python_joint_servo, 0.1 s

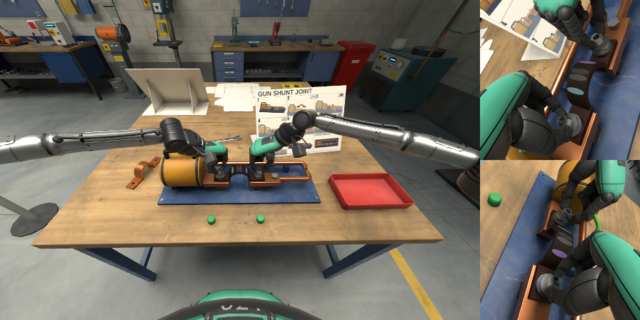R joints 83 45 -91 95 105 -52 -38, 480 -68 105, 0 0 -100, 17 99 0, 3, tips 16 34 124, 15 60 126, 7 44 63, -10 41 57, -21 41 51. L joints 93 49 -104 111 67 -44 31, 475 73 105, -2 -1 -100, -76 65 1, 2, tips 14 -35 124, 16 -62 125, 7 -44 64, -9 -41 57, -21 -41 52. Torso joints 333. Base. Head 0 42. Camera 104 0 521, 71 0 -70, 0 -100 0
right.servo_j([1.453, 0.781, -1.593, 1.658, 1.826, -0.904, -0.671])
right.gripper.move(0.003)
right.move_thumb(0.016, 0.034, 0.124)
right.move_index(0.015, 0.060, 0.126)
right.move_middle(0.007, 0.044, 0.063)
right.move_ring(-0.010, 0.041, 0.057)
right.move_little(-0.021, 0.041, 0.051)
left.servo_j([1.615, 0.864, -1.810, 1.944, 1.175, -0.762, 0.547])
left.gripper.move(0.002)
left.move_thumb(0.014, -0.035, 0.124)
left.move_index(0.016, -0.062, 0.125)
left.move_middle(0.007, -0.044, 0.064)
left.move_ring(-0.009, -0.041, 0.057)
left.move_little(-0.021, -0.041, 0.052)
torso.move(0.333)
base.move(0.000, 0.000, 0.000)
head.move(0.001, 0.734)

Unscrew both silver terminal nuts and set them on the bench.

right.servo_j([1.400, 0.651, -1.498, 1.434, 1.999, -1.196, -1.184])
right.gripper.move(0.000)
right.move_thumb(0.016, 0.050, 0.118)
right.move_index(0.019, 0.041, 0.119)
right.move_middle(0.007, 0.045, 0.062)
right.move_ring(-0.010, 0.043, 0.056)
left.servo_j([1.509, 0.808, -1.706, 2.026, 0.820, -1.089, 1.168])
left.gripper.move(0.000)
left.move_thumb(0.017, -0.050, 0.119)
left.move_index(0.018, -0.044, 0.119)
left.move_middle(0.007, -0.045, 0.063)
left.move_ring(-0.010, -0.042, 0.056)
left.move_little(-0.021, -0.041, 0.051)
